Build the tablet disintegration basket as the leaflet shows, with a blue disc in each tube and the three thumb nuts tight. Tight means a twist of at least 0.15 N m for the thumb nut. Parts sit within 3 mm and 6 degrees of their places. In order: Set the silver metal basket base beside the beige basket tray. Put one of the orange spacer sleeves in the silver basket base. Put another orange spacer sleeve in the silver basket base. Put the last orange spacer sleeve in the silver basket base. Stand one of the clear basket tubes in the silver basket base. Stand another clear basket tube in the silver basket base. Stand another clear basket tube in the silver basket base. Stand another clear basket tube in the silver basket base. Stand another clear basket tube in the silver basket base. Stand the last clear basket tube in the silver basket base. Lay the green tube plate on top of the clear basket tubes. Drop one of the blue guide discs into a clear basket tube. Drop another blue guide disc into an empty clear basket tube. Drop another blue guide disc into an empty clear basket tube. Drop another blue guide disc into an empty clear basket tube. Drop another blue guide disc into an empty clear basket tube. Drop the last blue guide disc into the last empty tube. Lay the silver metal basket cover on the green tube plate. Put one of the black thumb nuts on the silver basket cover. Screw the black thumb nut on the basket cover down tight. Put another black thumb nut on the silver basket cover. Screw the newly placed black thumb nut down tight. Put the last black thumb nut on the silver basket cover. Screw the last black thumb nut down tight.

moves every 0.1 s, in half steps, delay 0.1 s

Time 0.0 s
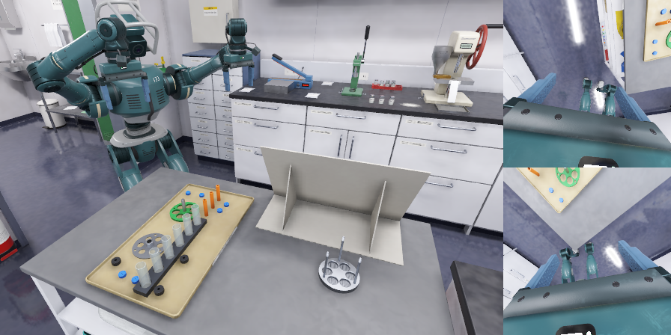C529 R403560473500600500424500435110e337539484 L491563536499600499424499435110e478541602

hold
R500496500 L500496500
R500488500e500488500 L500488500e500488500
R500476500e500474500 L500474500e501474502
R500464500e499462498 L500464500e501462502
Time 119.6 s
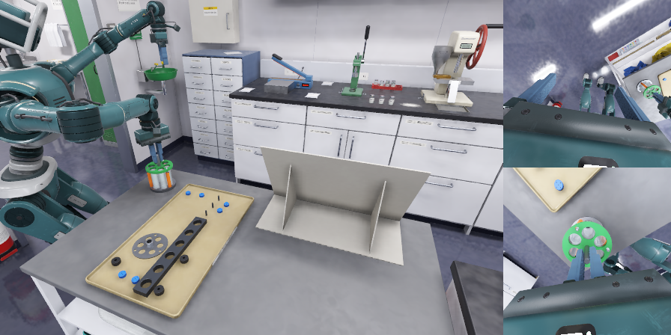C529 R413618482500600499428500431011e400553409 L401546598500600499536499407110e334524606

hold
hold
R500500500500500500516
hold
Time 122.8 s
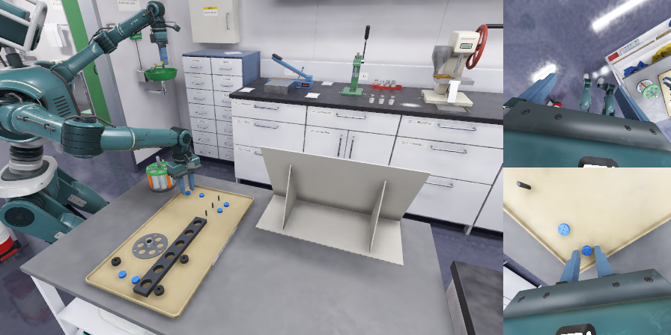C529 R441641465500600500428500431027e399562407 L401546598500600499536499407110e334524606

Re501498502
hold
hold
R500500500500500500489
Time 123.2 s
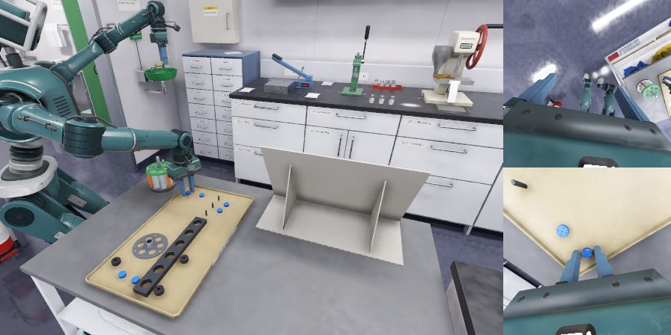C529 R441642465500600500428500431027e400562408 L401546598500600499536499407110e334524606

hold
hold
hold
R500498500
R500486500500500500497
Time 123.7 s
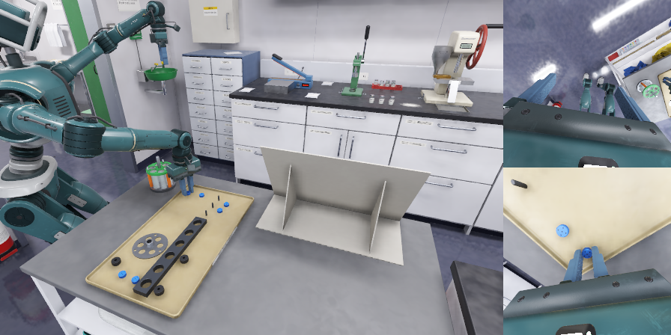C529 R441642465500600500428500431018e400562408 L401546598500600499536499407110e334524606

R498470501500500500497
R496446505
R491426509500498500500
R475420522500496500500
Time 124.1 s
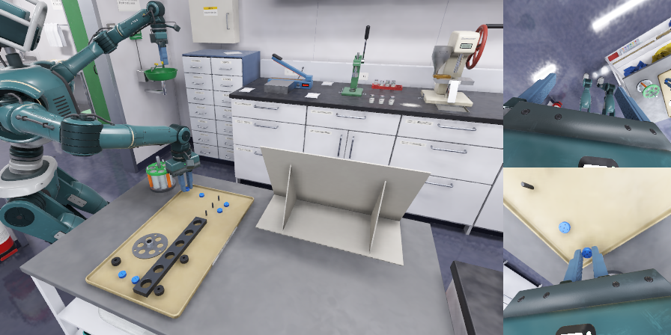C529 R441636465500600500428500431018e399559406 L401546598500600499536499407110e334524606

R458424533500496500500
R446434543500494500500
R440446549498494501500
R436460551498494501500
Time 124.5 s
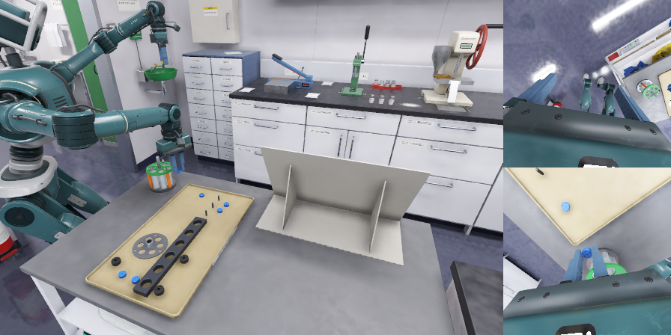C529 R431618473501600500431501428018e399553406 L400546598500600499536499407110e334524606

R440474546501496502500
R460498532501498502500e507492514
R481516516
R494514505500498500500
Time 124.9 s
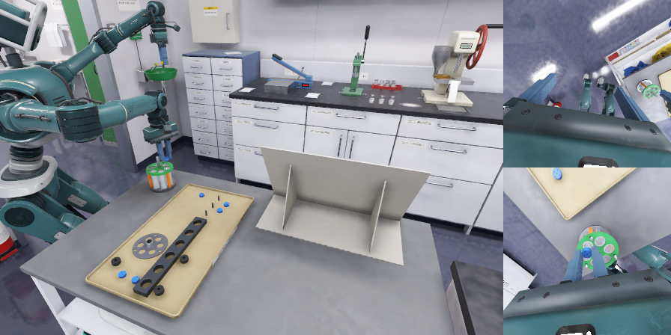C529 R421615481500600500432500426018e400551409 L400546598500600499536499407110e334524606

hold
hold
hold
R502512499
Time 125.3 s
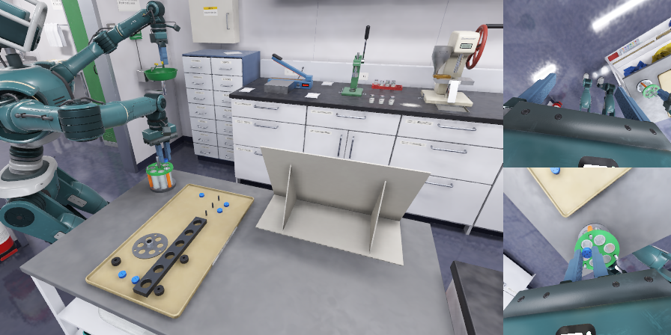C529 R420616481500600500433500426018e400552409 L400546598500600499536499407110e334524606

R501524497
R499528498
R498528501
R500524500
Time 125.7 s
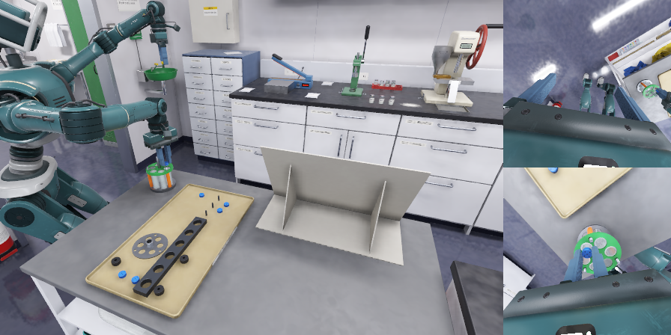C529 R420620481500600500433500426018e400553409 L401546598500600499536499407110e334524606

R500516500
R500508500
hold
hold
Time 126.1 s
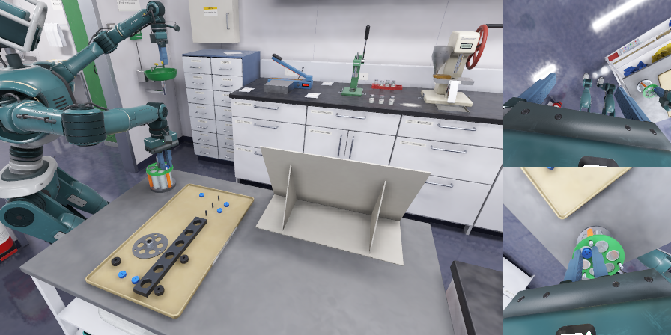C529 R420624481500600500433500426018e401555410 L401546598500600499536499407110e334524606

R500500500500500500504
hold
hold
R500500500500500500497
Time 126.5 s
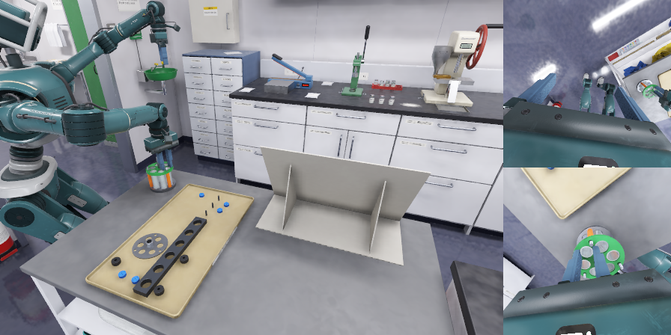C529 R420624481500600500433500426022e401555410 L401546598500600499536499407110e334524606

hold
hold
hold
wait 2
R500486500500500500508
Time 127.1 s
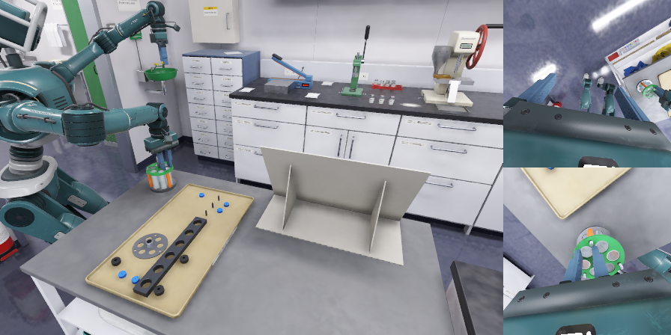C529 R420624481500600500433500426019e401555410 L401546598500600499536499407110e334524606

R504468498
R518454491500498500500
R538450478500496500500
R562466464500492500500
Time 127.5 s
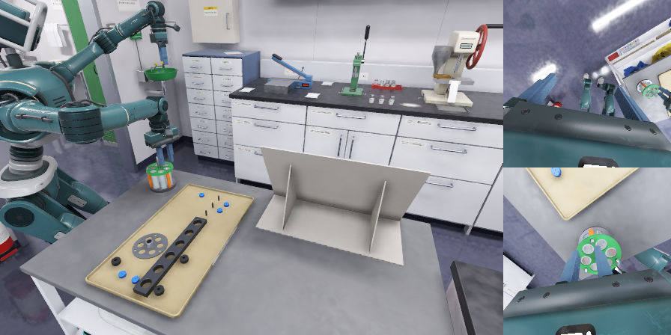C529 R423617480500600500434500425027e400553409 L400546598500600499536499407110e334524606

R579488453500488500500
R586508449500486500500e498500496
R585520447500486500500
R581532452500484500500
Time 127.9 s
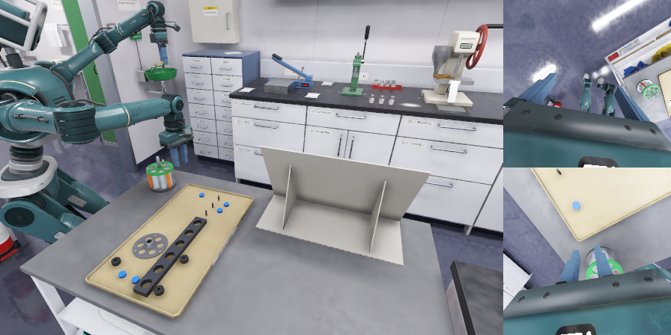C529 R440615470500600500440500420027e399552407 L401546598500600499536499407110e334524606

R574548456500484500500
R555566467499488498500
R535578480499490498500
R515566490499492498500
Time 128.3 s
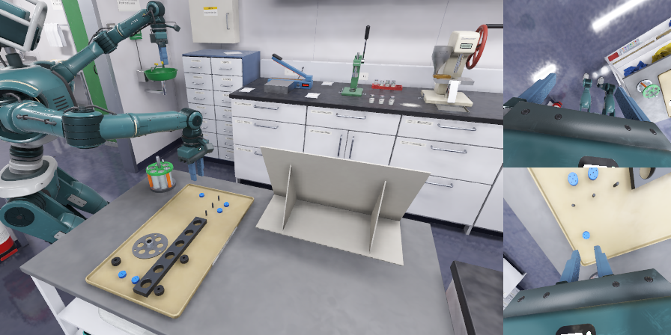C529 R454628462499600500450500414027e401558410 L401546598500600499536499407110e334524606

R505544497
R501522502
hold
hold
